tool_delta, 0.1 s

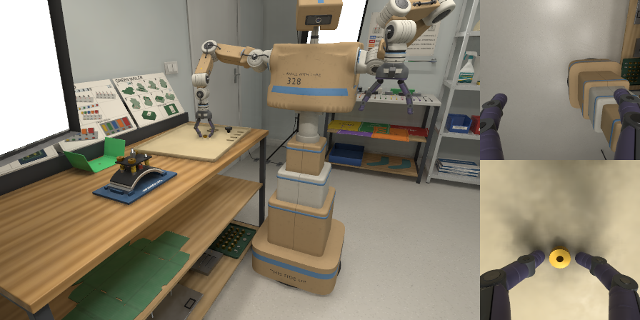R -209 465 1522, 0 100 0, 99 0 -11, 37, tips 0 -27 146, 0 26 146. L 488 201 927, 0 100 0, -90 0 43, 126, tips 0 75 146, 0 -74 147. Base. Camera 485, -1 38 93, 100 2 0

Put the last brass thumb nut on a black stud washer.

R500500500500500500498t500502500i500498500 L500500500500500500500 B500500500
